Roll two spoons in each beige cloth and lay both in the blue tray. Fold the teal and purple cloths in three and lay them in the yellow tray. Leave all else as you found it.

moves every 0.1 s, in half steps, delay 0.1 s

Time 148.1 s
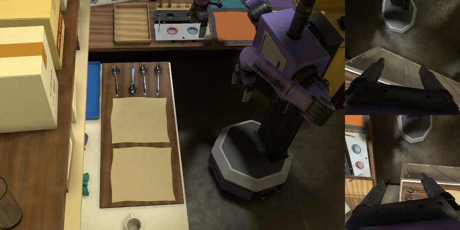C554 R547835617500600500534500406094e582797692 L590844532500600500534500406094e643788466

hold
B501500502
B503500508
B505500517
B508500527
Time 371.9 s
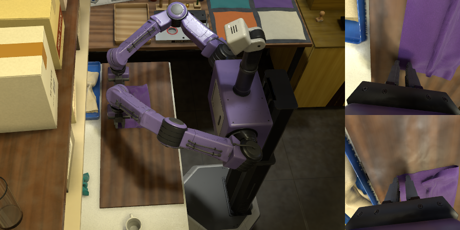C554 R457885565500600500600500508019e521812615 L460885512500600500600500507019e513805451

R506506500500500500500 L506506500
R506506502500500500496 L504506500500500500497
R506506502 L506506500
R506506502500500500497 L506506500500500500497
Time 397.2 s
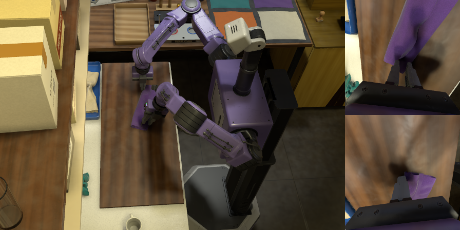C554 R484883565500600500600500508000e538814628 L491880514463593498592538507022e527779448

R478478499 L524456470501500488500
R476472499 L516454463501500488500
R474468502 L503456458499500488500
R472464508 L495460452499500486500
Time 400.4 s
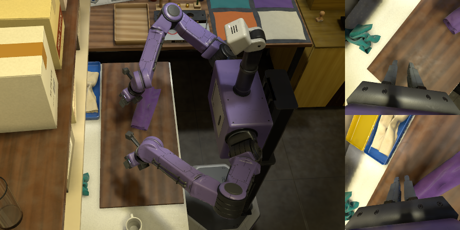C554 R463863521458590513564519575014e511798593 L473861447462589525580518557030e558795381

R464504378513462519504e460508396 L443504417520476507500
R462504376513462519500e465514396 L439506420521476509500
R462506376513462519500e471518396 L437510424521476509500
R460506378513462519500e476524399 L435510428521476509500
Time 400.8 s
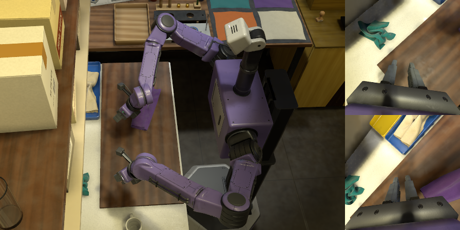C554 R457864502447584510546518587018e505799576 L464862434455584529571514569031e561802377

R459506380513462519503e480530403 L434510432521476509500
R457508384513462519500e484534407 L434510438521476509500
R457508388513462521500e490534410 L436512442519476509500
R455510395513462521500e495534418 L439512448519476509500
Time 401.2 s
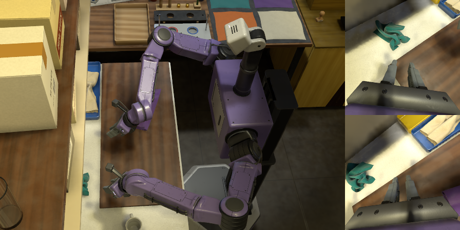C554 R451865484438578505526514596021e502804561 L454863424448579532561509578031e560806376

R456510399515462521504e499534424 L443512453519476509503
R454510407515462519500e502534430 L447510461521476509500
R455514413515462519500e502540438 L454510467521478509500
R453518419513462519500 L468508476514484507500
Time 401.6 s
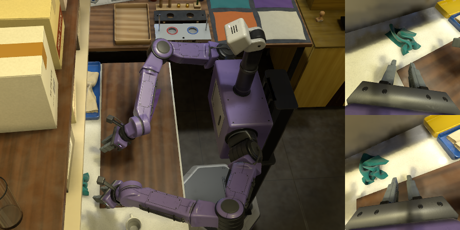C554 R445867469430571498505508600025e502809549 L446865417440573533551502586034e557809376

R453524425513462519503 L481504487508490503500
R452530433511468517500 L494500494
R452534439507478514500
R455536447504486508500
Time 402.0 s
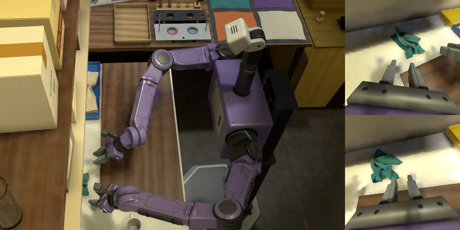C554 R438871457425565490487501599028e503815541 L443866416438571533547500588034e557809376

R457538451500494504504
R459536456
R464532462
R474522476
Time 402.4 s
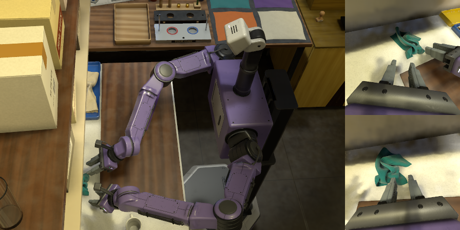C554 R432877449425565488484500599032e507823531 L443866416438571533547500588034e557809376

hold
R492504498
hold
hold
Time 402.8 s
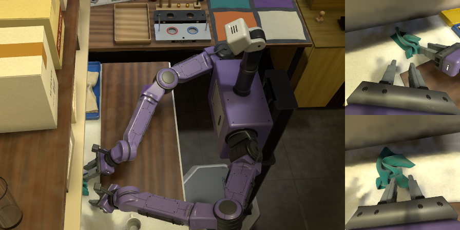C554 R430878448424564488484500599032e509825528 L443866416438571533547500588034e557809376

hold
R498504500
R496510500
R494518500
R494524500
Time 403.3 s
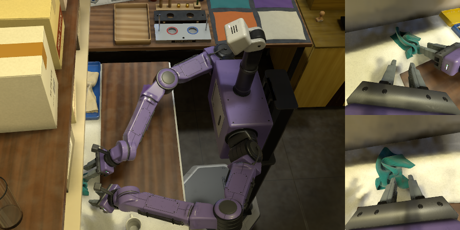C554 R429879448424564488484500599032e509826527 L443866416438571533547500588034e557809376

R492528500
R492530500
R494528500
R496522500
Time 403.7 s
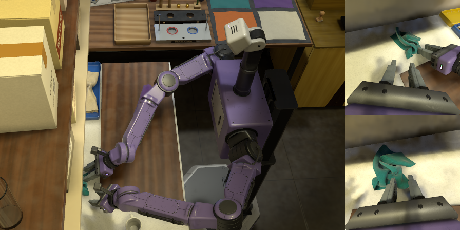C554 R428883448424564488484500599032e510829525 L443866416438571533547500588034e557809376

R498514500
hold
hold
R500506500502500500496
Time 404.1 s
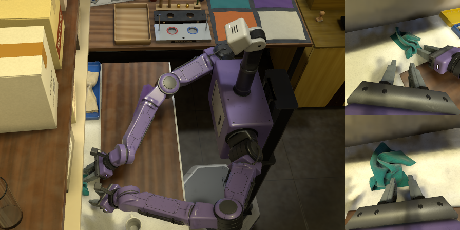C554 R428885448424564488484501599032e510830525 L444866416438571533547500588034e557809376

hold
R498506502502500498497
hold
hold
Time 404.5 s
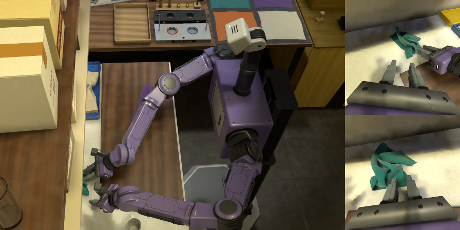C554 R428885447424564488484500599025e511830525 L444866416438571533547500588034e557809376

hold
hold
R498506504502500500497
Re498510504
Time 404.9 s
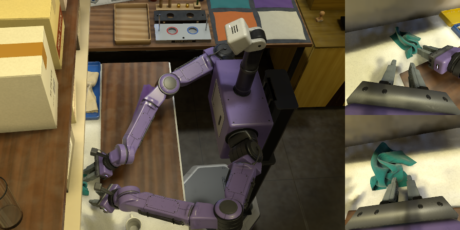C554 R428885447424564488484500599022e510830525 L444866416438571533547500588034e557809376

R498506504502500500496
R498508504
R498508504500500498496
R498508504
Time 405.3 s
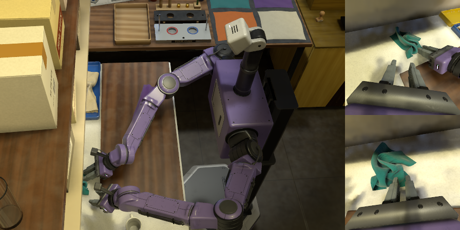C554 R428885448424564488484500599015e510831525 L444866416438571533547500588034e557809376

R498508504500500498497
hold
hold
R498506504
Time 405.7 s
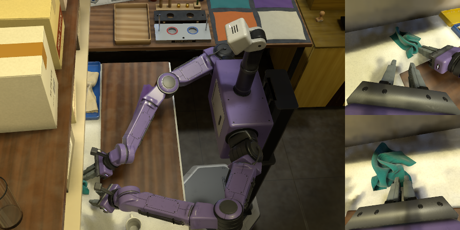C554 R428885448424564487484500599012e510830526 L444866416438571533547500588034e557809376

R498506504502500498497
R498506506502500498497
hold
hold
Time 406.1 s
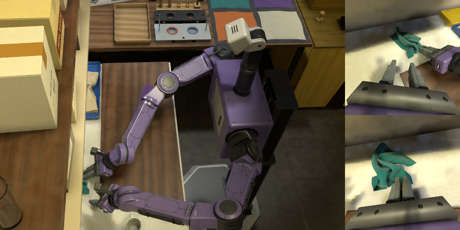C554 R428885448424564487484500599008e509830526 L444866416438571533547500588034e557809376

hold
R498508502500502500497
hold
R498508502500500498497
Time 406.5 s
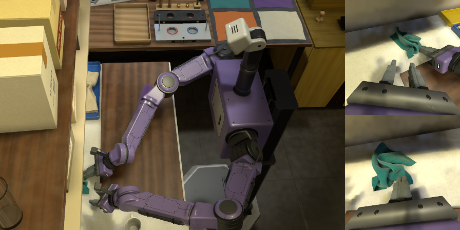C554 R428885449424564488484500599001e510830526 L444866416438571533547500588034e557809376

R498508502502500498500
hold
hold
hold
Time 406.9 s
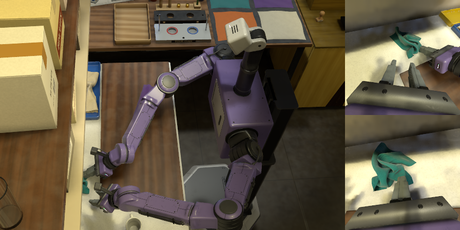C554 R428885449424564488484500599000e510830526 L444866416438571533547500588034e557809376

R498498502
R498488502500500498514
R500482506
R502480508500500500525
R507480510
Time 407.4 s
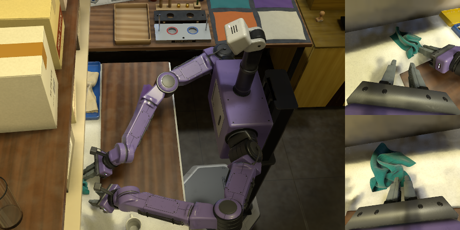C554 R427883449424564488484500599027e509828527 L443866416438571533547500588034e557809376

R507482510500500500514
R505484510
R505486512
hold
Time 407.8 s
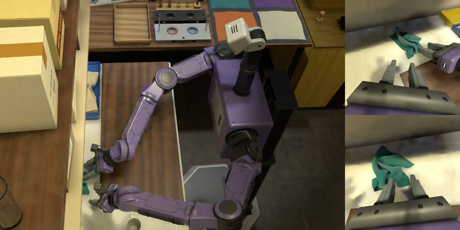C554 R428881450424564488484500599042e507826530 L443866416438571533547500588034e557809376

hold
R500496502
hold
hold
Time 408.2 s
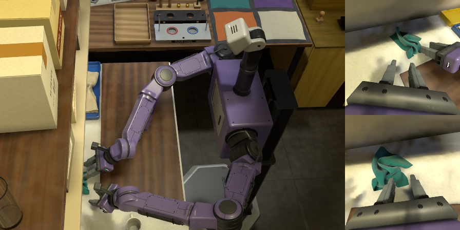C554 R429880451424564488484500599042e507825531 L443866416438571533547500588034e557809376

hold
R500504498500500500497
R498508494500500500496
R495514488
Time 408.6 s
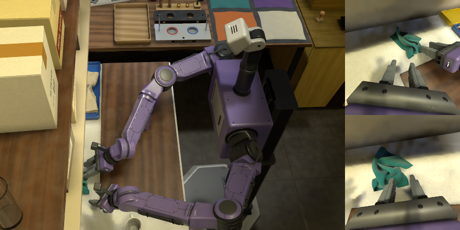C554 R429880451424564488484500599038e507825530 L443866416438571533547500588034e557809376

R491518485
R491522483
R491524487
R493522488
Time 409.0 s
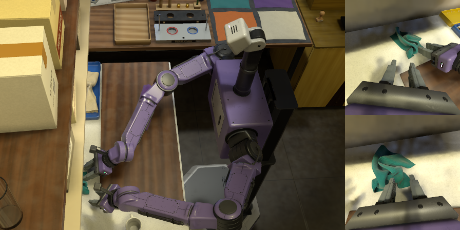C554 R427883448424564488484500599038e510829526 L443866416438571533547500588034e557809376

R494520494500500500496
R496514498
R498508502500500500496
R498506504500500500496
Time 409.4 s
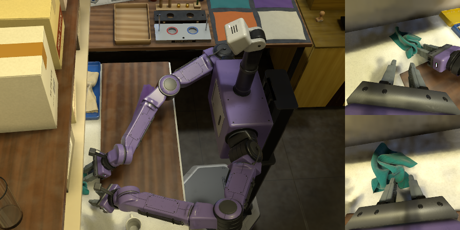C554 R426885448424564488484500599032e511831524 L443866416438571533547500588034e557809376

R498506504500500500496
R498506504500500500496
R498506504500500498496
R498506506500500498496
